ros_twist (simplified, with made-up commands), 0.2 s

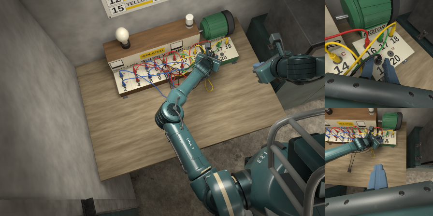R 400 -41 1260, 53 8 -84, 26 -96 8, 0. L 657 -22 927, 54 -54 -65, -70 -72 1, 23. Base. Camera 80 329 2051, 34 -3 -94, -30 -95 -8

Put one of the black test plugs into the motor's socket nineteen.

right_twist: {linear: {x: 0.000, y: 0.000, z: 0.000}, angular: {x: 0.00, y: 0.00, z: 0.00}}
right_gripper: {position: 0.000}
left_twist: {linear: {x: -0.034, y: 0.034, z: 0.043}, angular: {x: 0.00, y: 0.00, z: 0.00}}
left_gripper: {position: 0.024}
cmd_vel: {linear: {x: 0.000, y: 0.000}, angular: {z: 0.00}}
